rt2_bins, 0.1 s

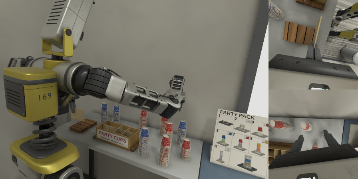R 623 -321 223, 37 15 -92, 37 -93 0, 69. L 330 266 140, 4 -31 -95, -99 -12 0, 2. Base. Camera -374 -617 555, 84 50 -22, 52 -85 7

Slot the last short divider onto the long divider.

0 128 128 128 128 128 128 94 129 125 136 127 127 141 254 128 128 128
